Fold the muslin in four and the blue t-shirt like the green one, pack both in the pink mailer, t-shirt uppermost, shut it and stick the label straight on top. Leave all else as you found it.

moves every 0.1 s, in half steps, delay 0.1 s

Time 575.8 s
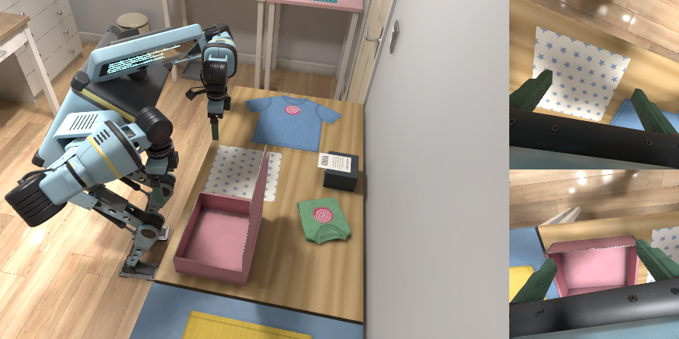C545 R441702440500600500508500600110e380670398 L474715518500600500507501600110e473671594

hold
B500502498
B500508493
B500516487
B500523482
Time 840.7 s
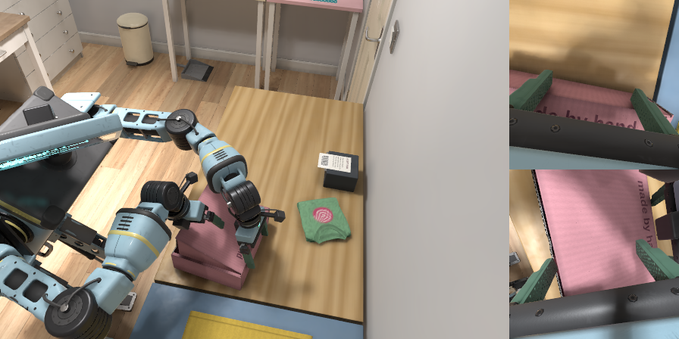C545 R468724423540587528590469468110e417687338 L509744414522597491466499406110e452686481

R502512500
R502512500498500500500
R502512500498498500500
R502512500500500502500e500500500
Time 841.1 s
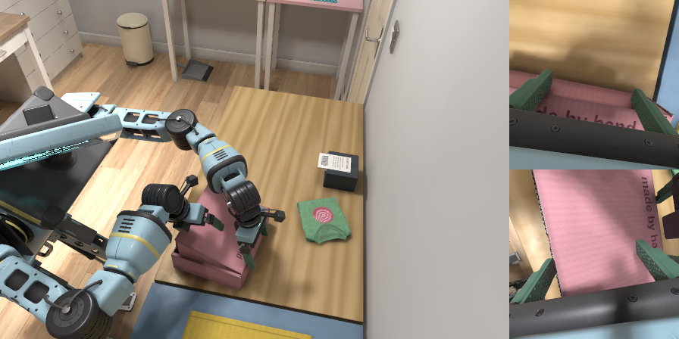C545 R468726423539588528590470468110e417688338 L509744414522597491466499406109e452686481

R502512498500500502500
R502510498500500502500
R502510498
R502508498500500500500
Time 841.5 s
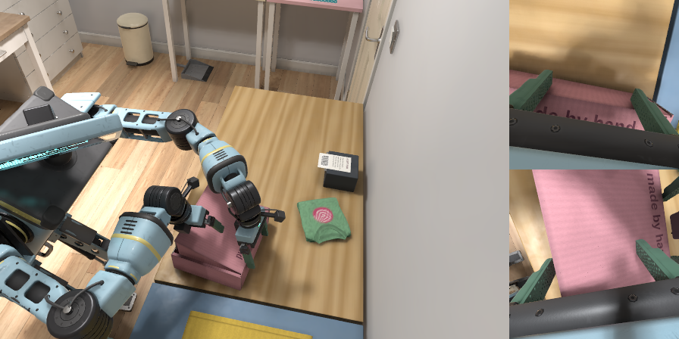C545 R468729423537589529591473468110e417689338 L509744414522597491466499406110e452686481

R502506500500500500500
R502504500
hold
hold
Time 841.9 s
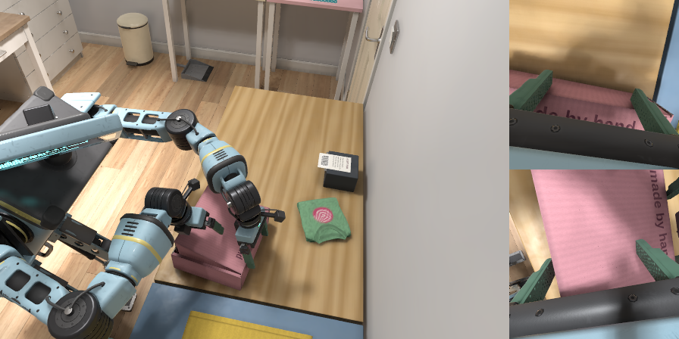C545 R468730423536589529591474468110e417690338 L509744414522597491466499406109e452686481

hold
R498500500500500500500
R492498501
R490498504500500502500
R489496504
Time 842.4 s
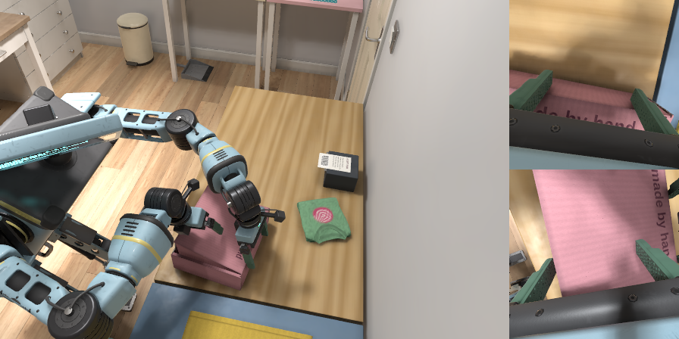C545 R467730424535589529591474468110e417690337 L509744414522597491466499406109e452686481

R489496504500500502500
R489498504
R490498504500500502500
R489498504501500506500
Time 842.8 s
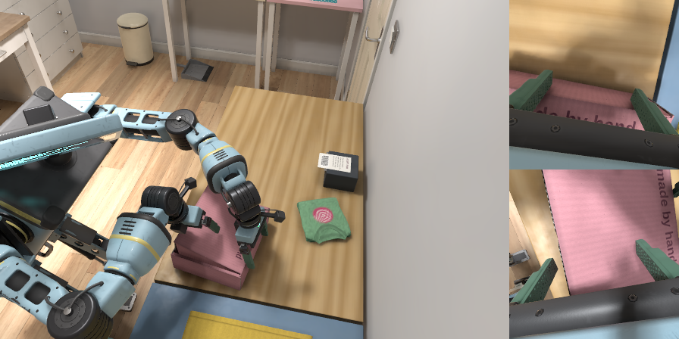C545 R465729424534589529591476467110e417690337 L509744414522597491465499406109e452686481

R489496506503500508500
R489496506503500508500
R489496504503500506500
R489496504503500506500
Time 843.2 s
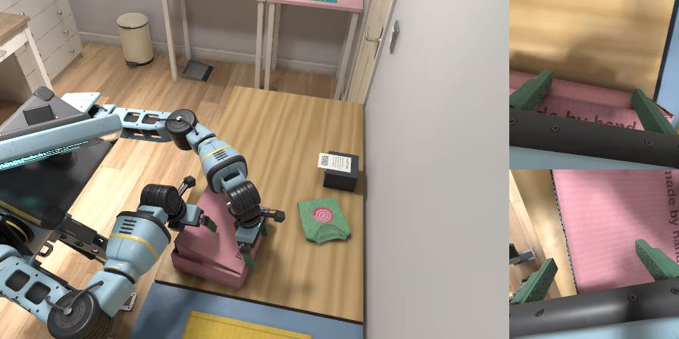C545 R462729425530590531592481467110e417690338 L509744414522597491465499406109e452686481

R489496504501500508500
R489498504501500508500
R489498504503500508500
R489498504504500510500
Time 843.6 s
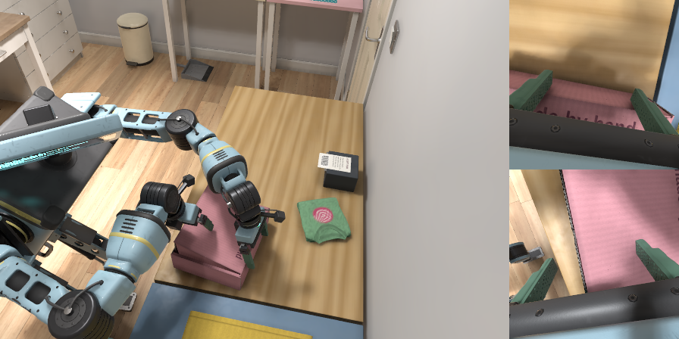C545 R460728426525591532593486467110e418690338 L509744414522597491465499406110e452686481

R489498504504500510500
R487502504504500511500
R489506504504500510500
R492510503504500510500
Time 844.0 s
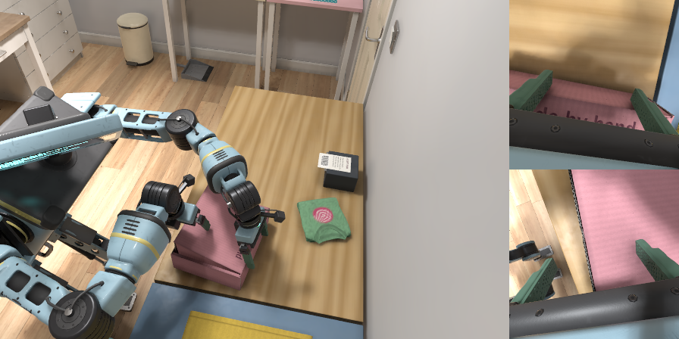C545 R457728427519592535594494467110e418691338 L509744414522597491465499406109e452686481

R492514503502500510500
R492514501501500508500
R494512501
R496512501501500504500
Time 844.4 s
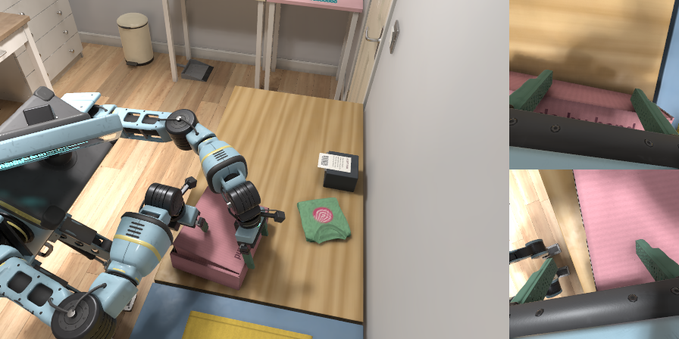C545 R455730428513592537594500467110e418692338 L509744414522597491465499406109e452686481

R498514500
R498514500
R498512500502500502500
R498512500
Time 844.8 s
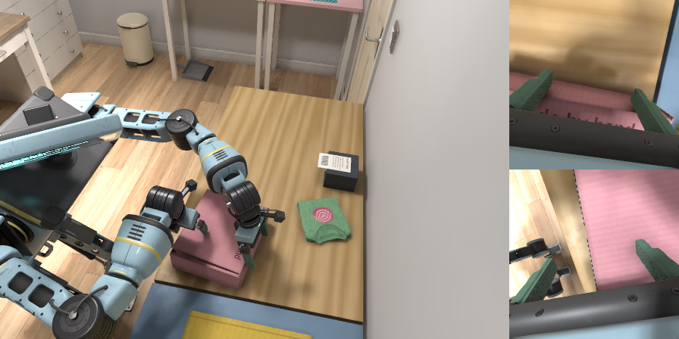C545 R455732428512592537594501467110e418694338 L509744414522597491465499406109e452686481

R500512500500500502500
R500514500
R500514500
R500514500
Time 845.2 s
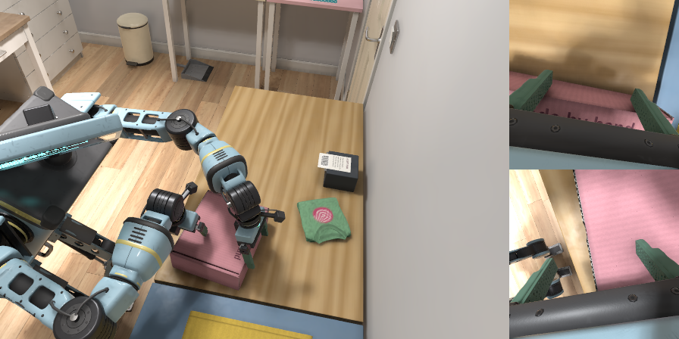C545 R455735428511592537594502467110e418696338 L509744414522597491465499406109e452686481

R500514500
R500514500e500500500
R500516500
hold
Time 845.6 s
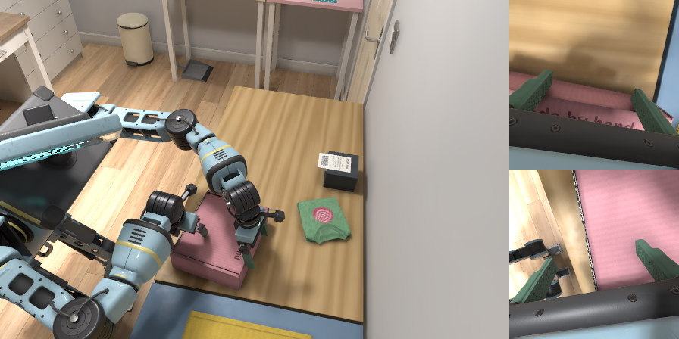C545 R455736428513592537594501467109e418696337 L508744414522597491465499406109e452686481

hold
R500508500 L504492501500500500460
R500500500 L508484501500500500460
R500494500 L511480502500500500460
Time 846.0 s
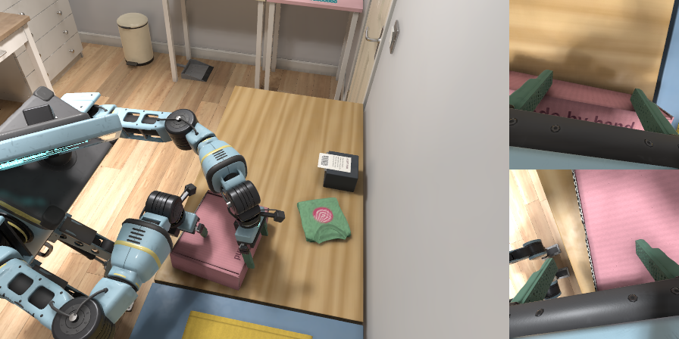C545 R455736428513592537594500467109e418695337 L509743414522597491465499406103e452686481

R500486500 L511480502500500500460
R500480502 L511478504500500500463
R500480502 L511476506
R500482500 L510476510502502500500
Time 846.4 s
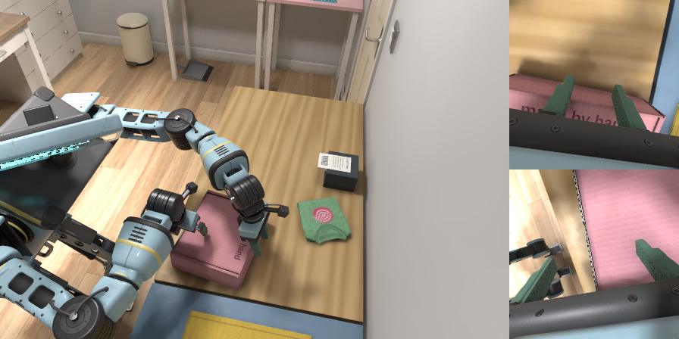C545 R455734428511592537594502467110e418694338 L511738415522597491465499406045e451684480

R500482498 L510474512502504498500
R499484494 L510470521505508493500
R496484489 L511468529509510490500
R493486481 L510468535508512488500
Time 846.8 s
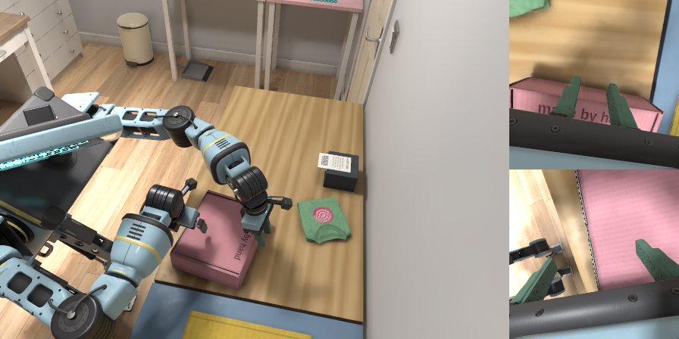C545 R455730427511592538594502467110e418693338 L514732418524597492462502407037e451682481

R491486473 L512466545510516488500
R489486469 L513466555512518486500
R488488466 L514470558512518486500
R488490466 L514480560511518484500
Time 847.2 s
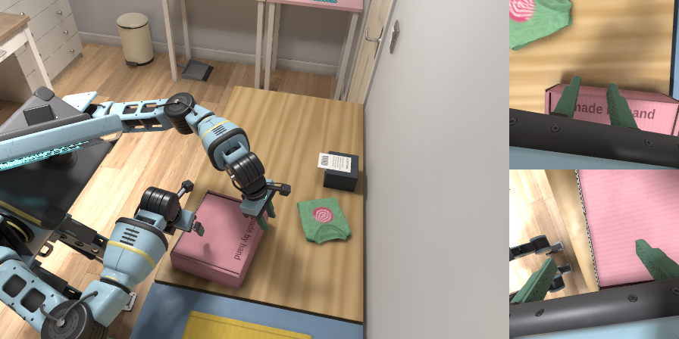C545 R453727422511592538594502467110e415692333 L516725428532595496453513413037e452676490

R488494467 L517490562513520484500
R487494472 L521496563515522481500
R487496474 L521498565515522481500
R489496473 L523498565517524481500
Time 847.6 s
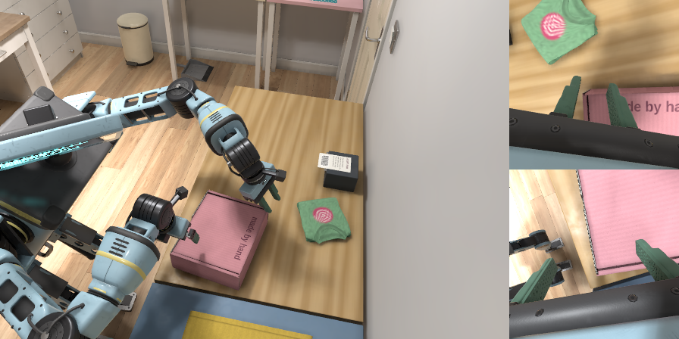C545 R450725415511592538594502467110e410692327 L520722441544590500442528423037e452672504

R488496476 L526498567517524479500
R488498476 L526500569517524479500e487492565
R488498478500500502500e481494481 L526500569517526479500
R488498476 L528500568517526479500
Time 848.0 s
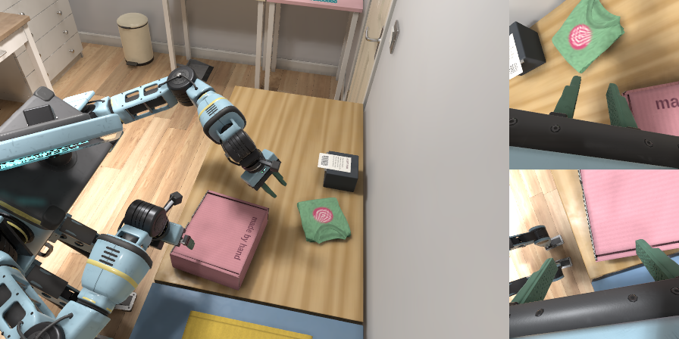C545 R447724409511592538594502467110e406692323 L525722456558582501435546439037e450671518

R488498478 L530500568517526479500
R488498480 L529502566517526479500
R490498479 L529500564517524479500
R490498479 L529502562517524479500
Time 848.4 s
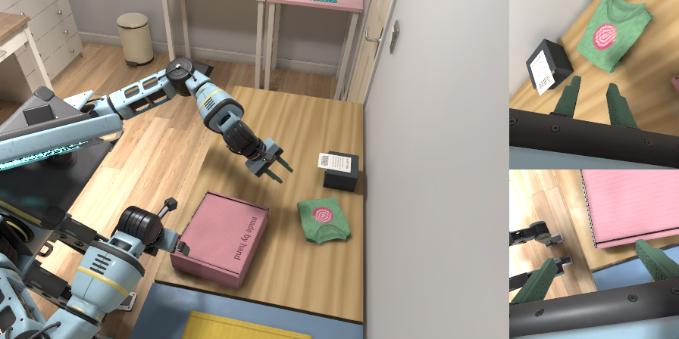C545 R445724404511592538594503467110e402692319 L531722471570572498434563460037e446672532

R490498479 L528502560515524479500e483532558
R490498479 L528506560513522482500
R493500481 L528508558513520482500
R493500483 L527508554513520484500
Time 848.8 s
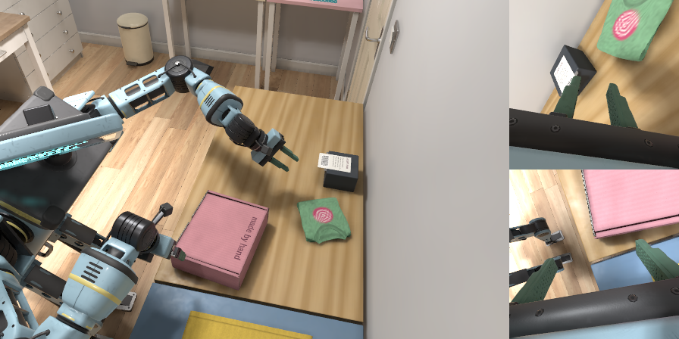C545 R443723400511592538594503467110e398692316 L537723484579561492439577479037e443678545

R493498485 L527510550513518484500
R493498485 L526510546511516484500
R496500487 L525512540510516486500
R496500490 L524510532508514488500
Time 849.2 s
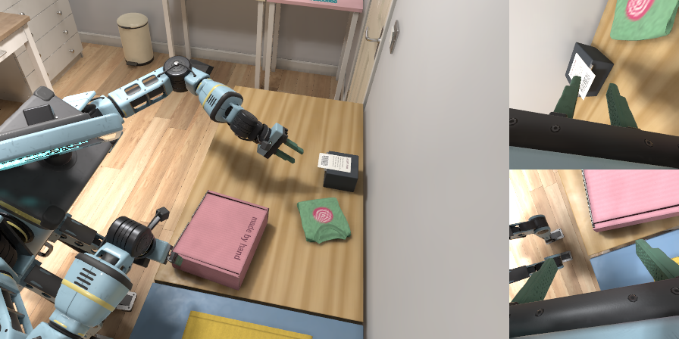C545 R441723396511592538594503467110e395693313 L543725495585551486448585496037e439683552

R497500492 L523510529509512490500
R497500492 L520510523507512491500
L519510519507510491500
R499500496 L519508517505506493500
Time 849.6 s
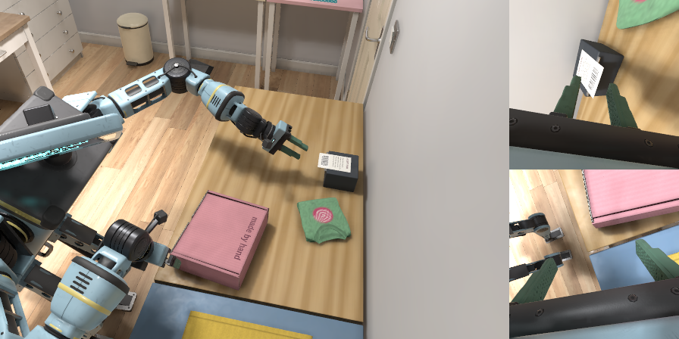C545 R440723394511592538594503467110e393693312 L548727501587546480454589506037e438686555

R499500496 L518506513503504495500
L516508509
R500500498 L517510507
R500500498 L517510507e508494486
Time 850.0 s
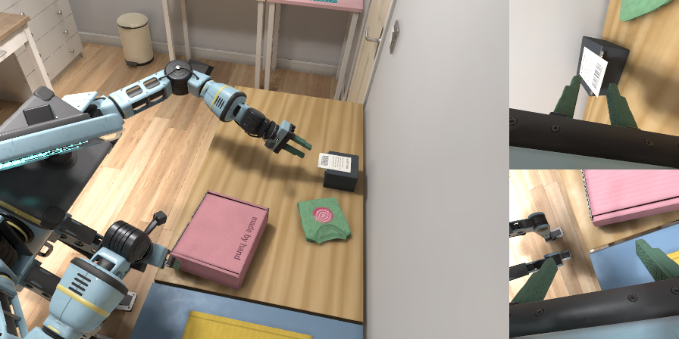C545 R440723394511592538594503467110e393693312 L552729505588543478458590510037e439688554

L517508505e506492487
Le503498493
L502502502
R500498500
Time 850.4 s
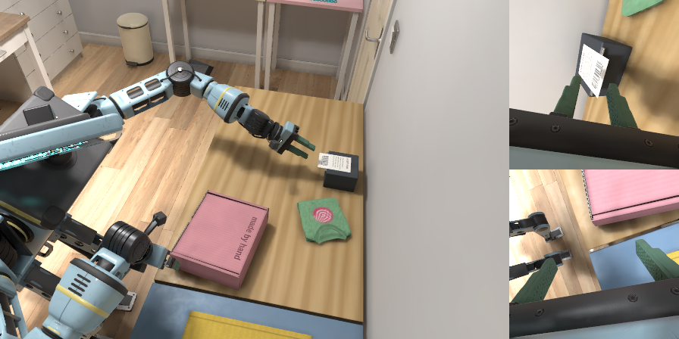C545 R440723393511592538594503467110e393693311 L555731506587543478458590510037e441687551

hold
hold
L504504499
L506506499
